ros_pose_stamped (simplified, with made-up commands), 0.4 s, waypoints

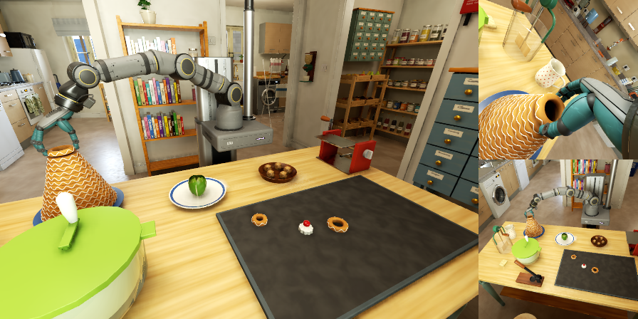R 308 -604 216, 0 1 -100, 25 -97 -1, 56, tips 13 5 105, 18 73 106, 3 73 105. Base. Camera 1023 -360 433, -84 36 -41, 39 92 -1
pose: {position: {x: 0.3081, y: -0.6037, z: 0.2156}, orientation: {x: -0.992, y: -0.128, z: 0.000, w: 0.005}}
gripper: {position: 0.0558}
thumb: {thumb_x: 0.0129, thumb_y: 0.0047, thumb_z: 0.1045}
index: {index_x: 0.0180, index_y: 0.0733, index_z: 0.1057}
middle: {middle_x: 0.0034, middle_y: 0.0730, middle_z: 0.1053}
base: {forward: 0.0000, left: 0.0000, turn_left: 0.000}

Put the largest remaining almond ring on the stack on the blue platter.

pose: {position: {x: 0.3081, y: -0.6035, z: 0.2121}, orientation: {x: -0.992, y: -0.128, z: 0.000, w: 0.005}}
gripper: {position: 0.0411}
thumb: {thumb_x: 0.0129, thumb_y: 0.0088, thumb_z: 0.1045}
index: {index_x: 0.0180, index_y: 0.0703, index_z: 0.1057}
middle: {middle_x: 0.0034, middle_y: 0.0711, middle_z: 0.1053}
base: {forward: 0.0000, left: -0.0002, turn_left: 0.000}
